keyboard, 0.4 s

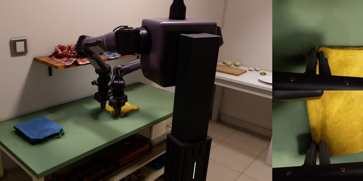R -83 690 1543, -1 97 25, 69 -17 70, 6. L -184 690 1637, -5 95 29, 70 -17 70, 5. Base. Camera 1492, 1 33 94, 100 -4 0

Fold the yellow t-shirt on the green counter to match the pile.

R> r1 x1 L> r1 x1
